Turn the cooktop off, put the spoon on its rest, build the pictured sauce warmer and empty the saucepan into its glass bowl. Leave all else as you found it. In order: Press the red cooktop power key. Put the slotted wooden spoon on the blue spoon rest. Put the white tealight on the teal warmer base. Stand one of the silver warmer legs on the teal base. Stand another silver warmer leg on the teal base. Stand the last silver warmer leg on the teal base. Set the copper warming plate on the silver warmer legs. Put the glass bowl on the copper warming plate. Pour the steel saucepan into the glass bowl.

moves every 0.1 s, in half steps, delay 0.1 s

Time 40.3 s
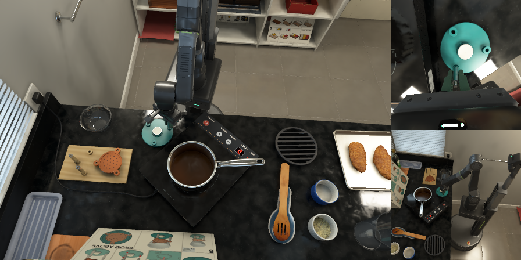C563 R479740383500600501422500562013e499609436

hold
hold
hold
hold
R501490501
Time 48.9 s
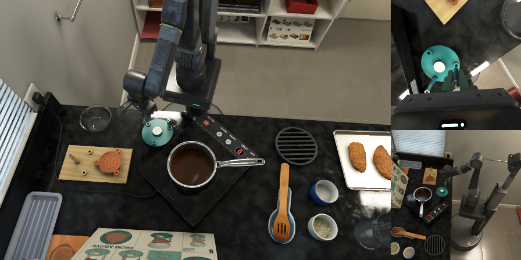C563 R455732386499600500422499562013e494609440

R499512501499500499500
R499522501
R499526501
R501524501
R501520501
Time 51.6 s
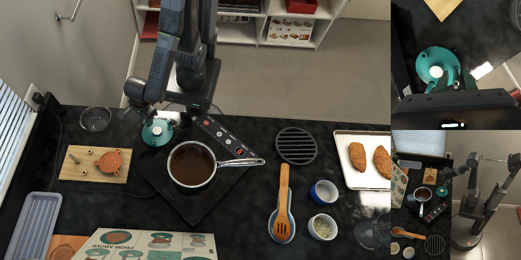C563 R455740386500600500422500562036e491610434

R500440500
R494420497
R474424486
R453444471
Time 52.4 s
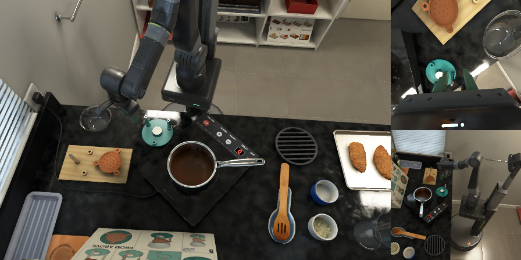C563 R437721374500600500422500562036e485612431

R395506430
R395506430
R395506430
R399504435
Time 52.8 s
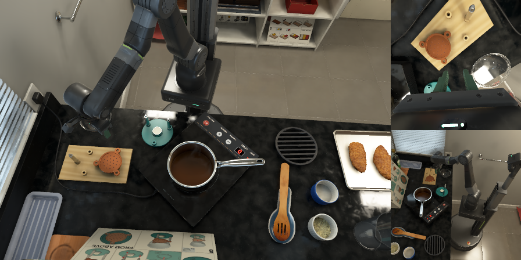C563 R413722359501600500422500562036e470622414

R412504442
R427504451
R446504464
R460504475
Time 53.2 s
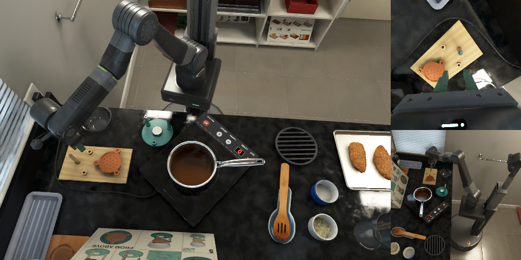C563 R394723347501600500422500562036e458633404

R474504483
R484504487
R490504493
R494506497
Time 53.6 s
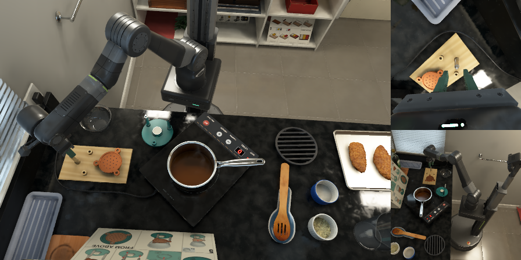C563 R388725343500600500422500562036e455637401

hold
R503500500500502500500
R504498501
hold
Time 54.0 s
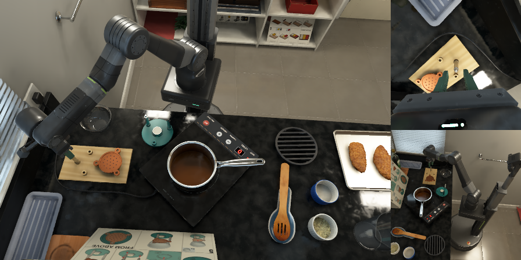C563 R388726342500600500422500563036e454638400

hold
hold
hold
R504496501
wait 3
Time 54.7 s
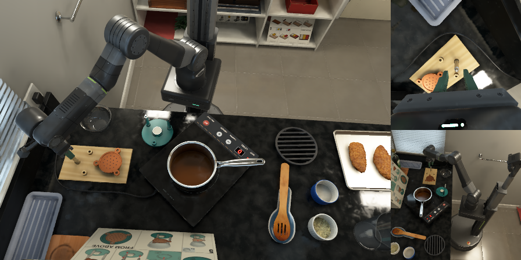C563 R388725342500600500422500563036e454637400

R503510503
R500524503
R500540503
R501548501
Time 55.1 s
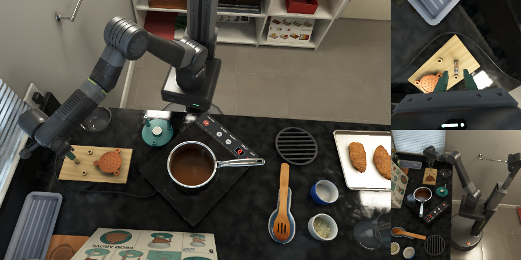C563 R388731343500600500422500563036e453639399

R503542503
R503532503
R503524503
R503518500
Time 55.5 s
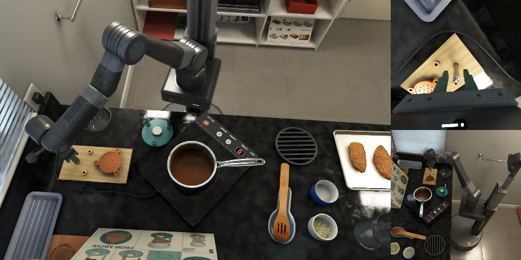C563 R388739343500600500422500563036e452641397

R503512500
R501506501
R501502501
hold
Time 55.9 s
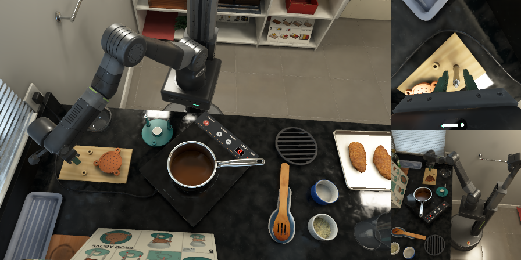C563 R388741343500600500422500563036e451642397

hold
hold
R503498503499500501464
hold
hold
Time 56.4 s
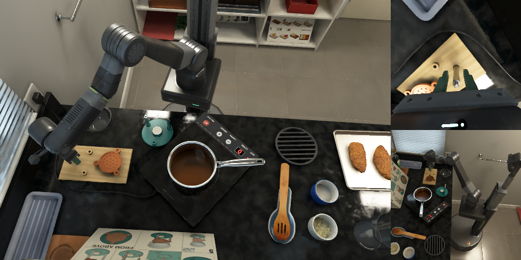C563 R388741343500600499422500563036e452642397

hold
hold
hold
R503490500
R503476500
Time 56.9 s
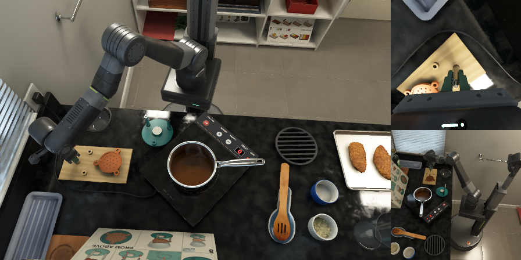C563 R388741343500600500422500563013e452642397

R509454503
R517434505
R537428511
R565436519
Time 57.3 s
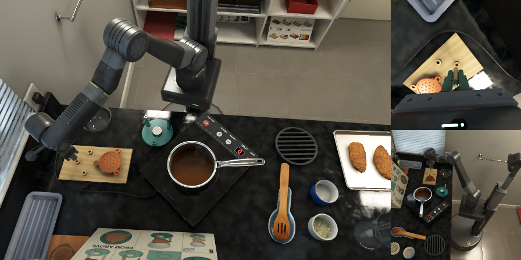C563 R390730343500600499422500563013e457635401

R592450529
R609462534
R616474535
R619482535
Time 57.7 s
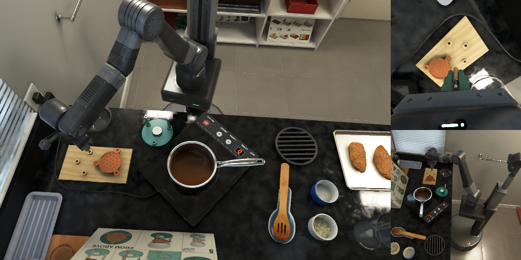C563 R411721349499600499422500563013e472622412

R619492535
R618502537
R615514534
R611526533
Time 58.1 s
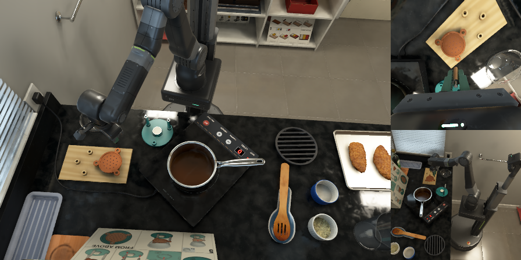C563 R436720357499600499422500563013e486614423

R601530531
R585528527
R564526521
R547522515
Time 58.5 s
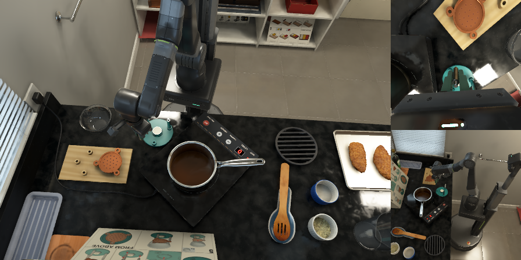C563 R457727363499600499422500563013e493612428

R531518511
R521514507
R513512504
R507510504
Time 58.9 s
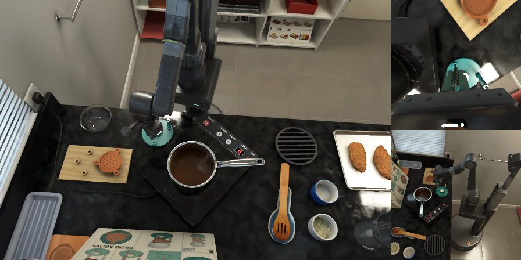C563 R463731364500600499422500563013e494612427

R503508503
hold
hold
hold
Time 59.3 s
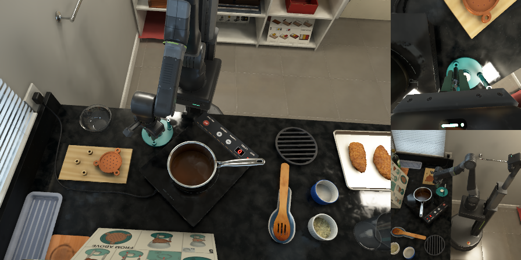C563 R464732364500600500422500563013e494612427

hold
hold
R499498501
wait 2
R501500501501500501500
hold
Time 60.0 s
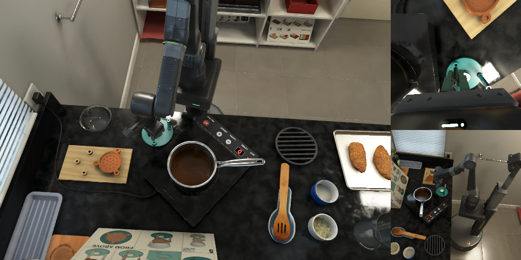C563 R464732364500600500422500563013e494612427

R500500500
R500510500
R501520501
R501524501
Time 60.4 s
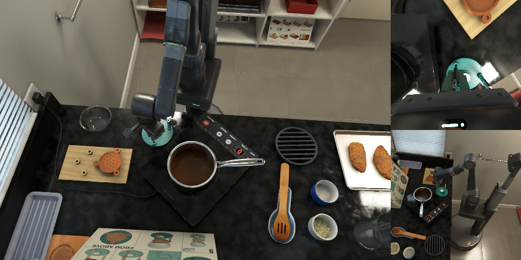C563 R464734364499600500422499563013e494613425

R500522503
R500520503
R501516501
R501512501
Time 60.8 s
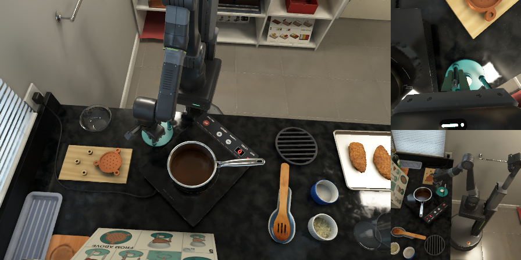C563 R464739364499600500422499563013e493614421

R501508501
R501504501
hold
R500504500
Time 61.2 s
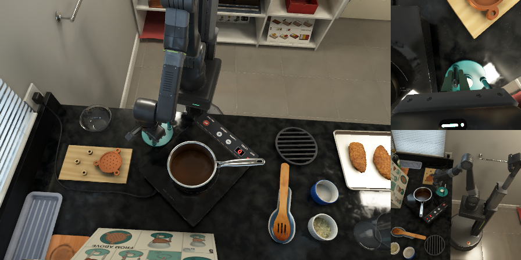C563 R464740364499600500422499563013e493614421

hold
R500504500501500499540
R501504501500500500540
R501502501500500500540
R501500501500500500540
R500498500500500500540
